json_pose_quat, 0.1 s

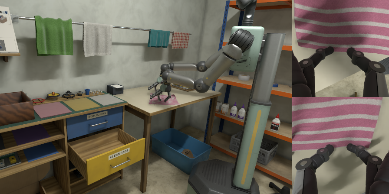R 698 -208 802, 14 2 -99, 89 43 14, 25, tips 0 -22 145, 23 102 130, 0 21 146, -23 103 129. L 577 18 800, 18 -12 -98, -90 -43 -11, 26, tips 0 22 145, 23 -101 131, 0 -21 147, -23 -102 129. Base. Camera 84 1497 1286, 39 -88 -29, -91 -42 6
{"right": {"position": [0.698, -0.208, 0.802], "rotation": [0.056, 0.533, 0.843, 0.047], "gripper": 0.025, "thumb": [0.000, -0.022, 0.145], "index": [0.023, 0.102, 0.130], "middle": [0.000, 0.021, 0.146], "ring": [-0.023, 0.103, 0.129]}, "left": {"position": [0.577, 0.018, 0.800], "rotation": [0.001, 0.838, -0.534, 0.108], "gripper": 0.026, "thumb": [0.000, 0.022, 0.145], "index": [0.023, -0.101, 0.131], "middle": [0.000, -0.021, 0.147], "ring": [-0.023, -0.102, 0.129]}, "base": [0.000, 0.000, 0.000]}

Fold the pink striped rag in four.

{"right": {"position": [0.711, -0.200, 0.798], "rotation": [0.065, 0.528, 0.847, 0.007], "index": [0.023, 0.102, 0.129]}, "left": {"position": [0.588, 0.022, 0.796], "rotation": [0.026, 0.846, -0.526, 0.083], "thumb": [0.000, 0.023, 0.145], "index": [0.023, -0.103, 0.128]}}
